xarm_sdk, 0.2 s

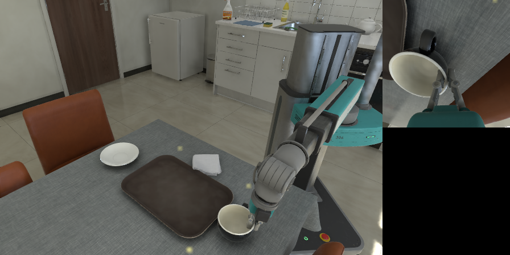R 500 -477 46, -4 -13 -99, 26 95 -14, 5. Camera 951 -692 655, -85 7 -53, 7 100 1
arm.set_servo_cartesian([499.9, -476.8, 46.5, -172.1, 0.0, 164.5])
arm.set_gripper_position(64)

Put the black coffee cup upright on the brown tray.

arm.set_servo_cartesian([500.1, -477.0, 67.6, -172.1, -0.1, 164.5])
arm.set_gripper_position(0)
